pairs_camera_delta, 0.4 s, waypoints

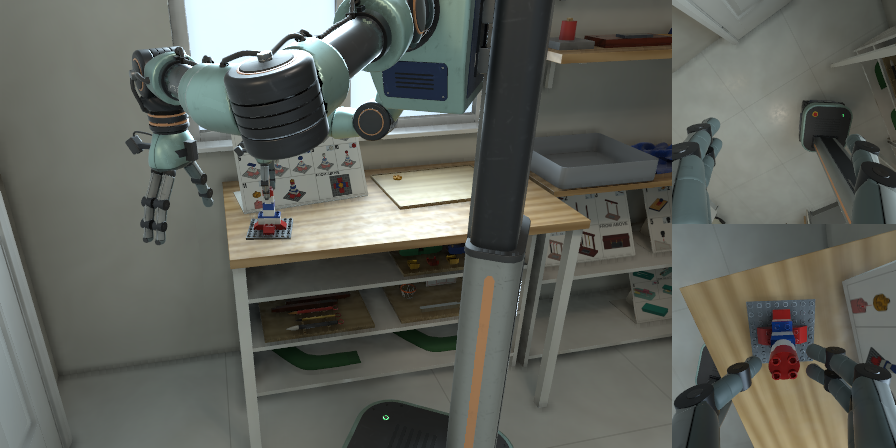R -195 -99 1578, 2 89 46, -3 -46 89, 46, tips 0 -32 146, 12 31 147, -12 31 147. L -256 -14 921, 1 90 43, 37 -40 84, 126, tips 0 75 145, 12 -74 147, -12 -74 147. Base. Camera 717, -1 -90 -43

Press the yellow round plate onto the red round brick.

R: position x=+0 y=-36 z=-17 rotation rx=+0.0 ry=+0.0 rz=+0.1 grip=+1 thumb thumb_x=+0 thumb_y=+0 thumb_z=+0 index index_x=+0 index_y=+1 index_z=+0 middle middle_x=+0 middle_y=+1 middle_z=+0 | L: position x=+0 y=+0 z=+0 rotation rx=+0.0 ry=+0.0 rz=+0.1 | base forward=+0 left=+0 turn_left=+0.0
